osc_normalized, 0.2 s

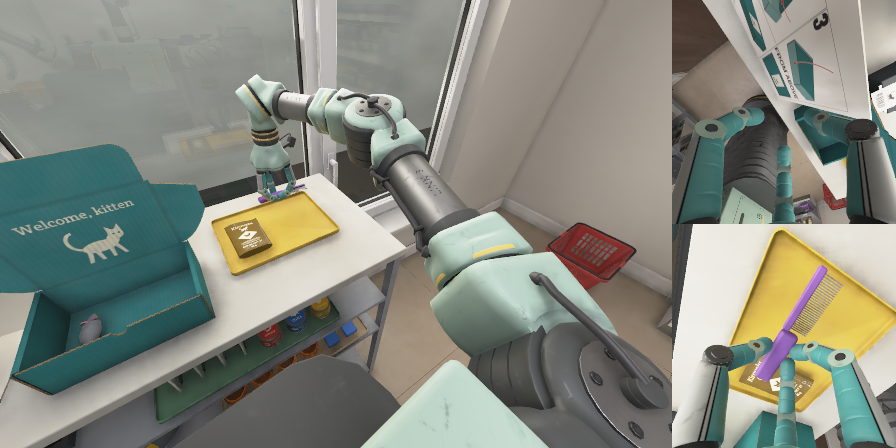R 655 -257 899, 1 0 -100, -100 7 -1, 18, tips 0 -23 147, 10 10 143, -9 10 143. L 490 349 1112, 0 0 -100, 100 -6 0, 52, tips 0 34 147, 30 -17 147, -30 -17 147. Base. Camera 95 -49 1289, 61 -45 -65, -59 -81 0

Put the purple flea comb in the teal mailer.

[-0.094, 0.103, 0.023, 0.000, 0.000, 0.000, 0.96, 0.000, 0.011, -0.001, 0.007, -0.006, 0.000, -0.005, -0.010, -0.002, 0.000, 0.000, 0.000, 0.000, 0.000, 0.000, 0.26, 0.000, 0.000, 0.000, 0.000, 0.000, 0.000, 0.000, 0.000, 0.000, 0.000, 0.000, 0.000]
